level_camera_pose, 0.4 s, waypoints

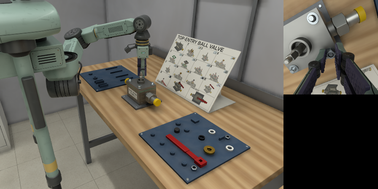R 2 422 1052, 0 100 0, -9 0 100, 16. Base. Camera 534, 0 46 89, 100 0 0
R500606513500600500491500600016 B500500500

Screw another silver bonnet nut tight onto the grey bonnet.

R500606513500600500489500599031
